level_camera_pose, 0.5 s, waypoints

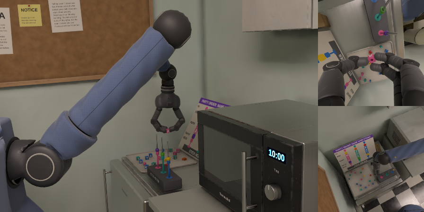R 18 415 1622, -5 100 3, -100 -5 -2, 6, tips 0 -16 158, 15 16 160, -15 8 159. Base. Camera 597, -1 18 98, 100 5 0
R505604656495600503400495498006t500500500i500500500m500500500 B500500500

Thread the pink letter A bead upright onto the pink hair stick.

R493591640494600502401494509003t500502499i500498499
